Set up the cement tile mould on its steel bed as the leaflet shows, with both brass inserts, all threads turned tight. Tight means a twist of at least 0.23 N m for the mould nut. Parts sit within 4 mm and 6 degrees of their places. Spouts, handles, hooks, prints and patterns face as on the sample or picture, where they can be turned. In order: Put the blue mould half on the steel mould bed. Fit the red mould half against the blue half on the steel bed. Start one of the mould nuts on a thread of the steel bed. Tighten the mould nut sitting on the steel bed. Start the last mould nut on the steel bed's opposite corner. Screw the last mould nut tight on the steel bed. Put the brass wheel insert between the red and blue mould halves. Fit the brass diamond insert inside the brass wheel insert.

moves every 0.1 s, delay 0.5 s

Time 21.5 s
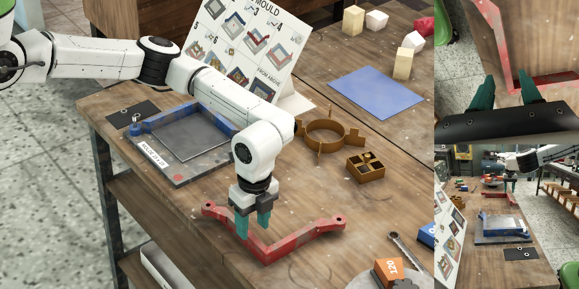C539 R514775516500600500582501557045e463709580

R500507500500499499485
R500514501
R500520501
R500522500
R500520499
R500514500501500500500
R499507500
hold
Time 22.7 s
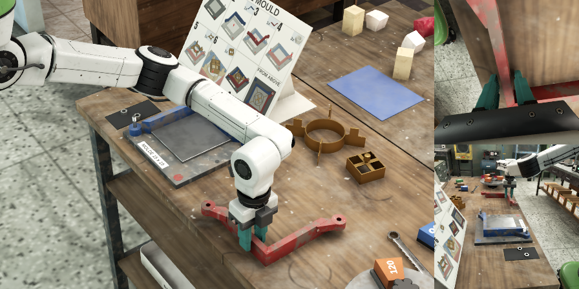C539 R514787516500600500582500558030e461715578

R500499500
hold
hold
hold
hold
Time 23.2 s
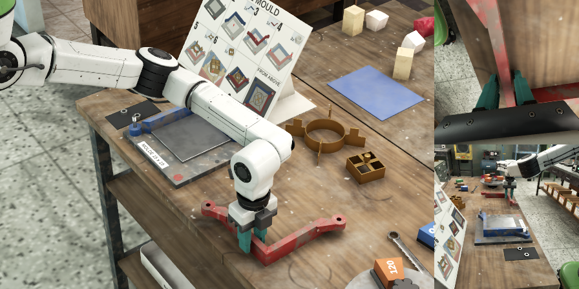C539 R514787516500600500582500558021e461715578

R500491500
R500480500e503488505
R501464501500500499500e505480508
R499452502e504477511
R493450512e498478519
R485456523e489481528
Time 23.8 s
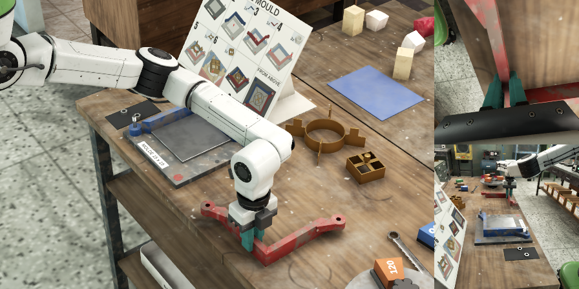C539 R514787516500600500582500558015e461715578

R477472536e477488537
R472486544e468494540
R469495548e461498541
R469497549e457498539
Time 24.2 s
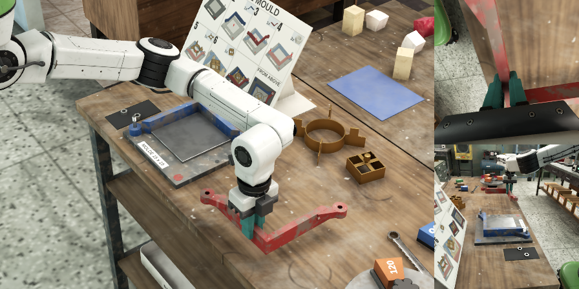C539 R514772517500600500582501558015e462706583

R469499549e455497536
R469498549e453496533
R468498548e451496530
R468498548e449495527
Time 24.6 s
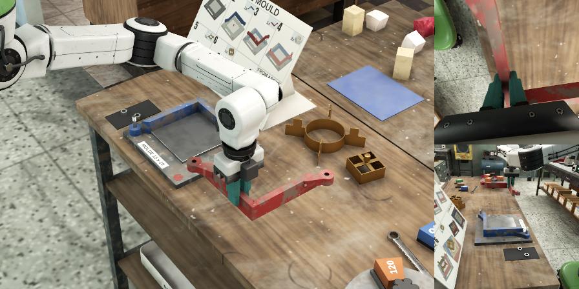C539 R504763532500600499582500558015e449704599

R469498548500500500500e448494523
R470497549e447492520
R469498548e447491516
R469499547e449491512
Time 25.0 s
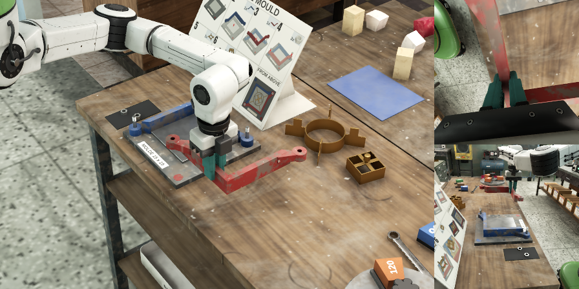C539 R491763552500600499582500558015e430703612

R472502543e453493508
R477506537e461497504
R485509524e476502500
R493510511e489503499
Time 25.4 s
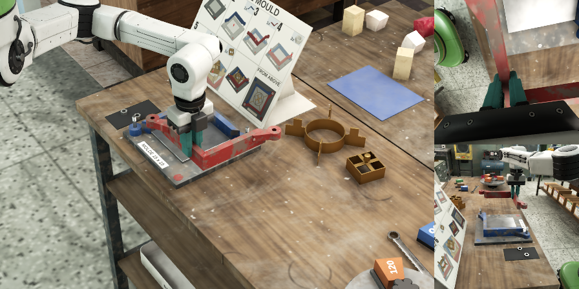C539 R478763572499600499582501557015e408700621

R499506502
R500501500501501499500
R500498500
R500497500501500499500
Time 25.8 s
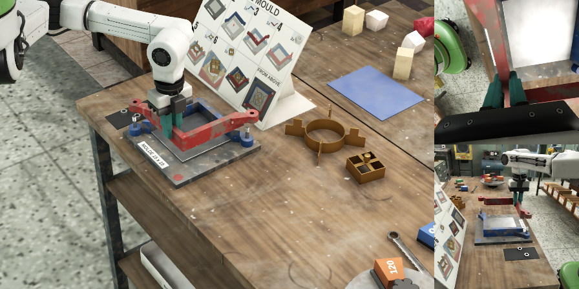C539 R467765589499600499582502557015e391699623

hold
hold
R501502500501500498500
R501506500502500498500
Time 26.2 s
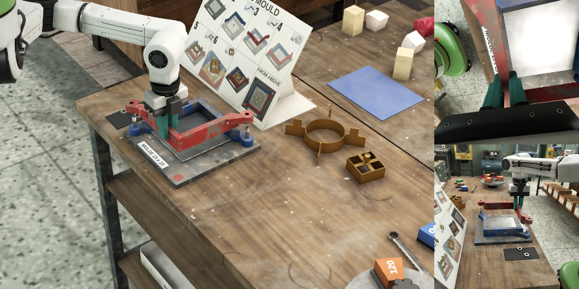C539 R466768590499600499582501557015e391700623

R501508501
R501508501
R501507502
R500505502
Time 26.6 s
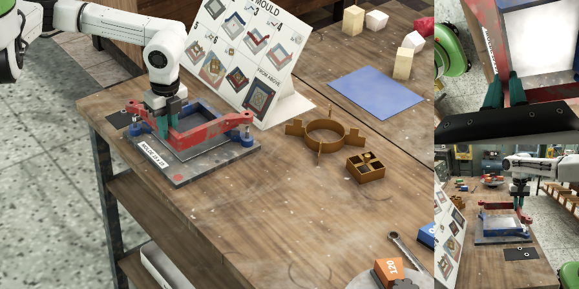C539 R466769590500600499582501557015e391700623

R500503501
R500503501
hold
hold
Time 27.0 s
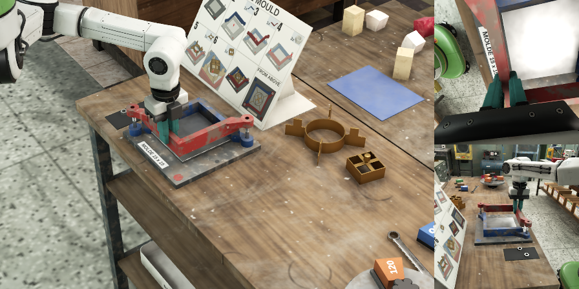C539 R466773591500600500582500557015e391703622

hold
R500502500
R500508500
R500513500
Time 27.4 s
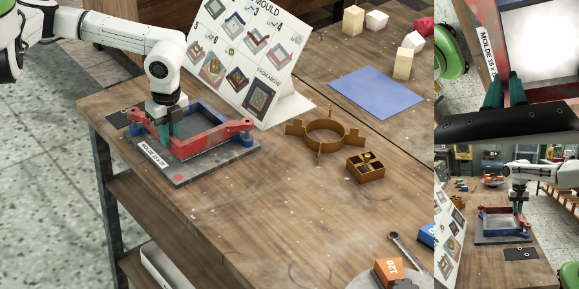C539 R466775591500600500582500557015e391704622

R500514500
R500510500
R500506500
R500502500
hold
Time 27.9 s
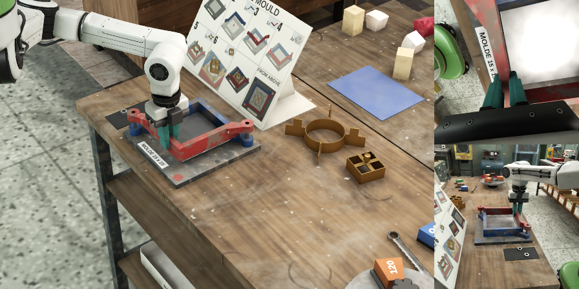C539 R466778591500600500582500557015e391706621

hold
R500500500500499500521
hold
hold
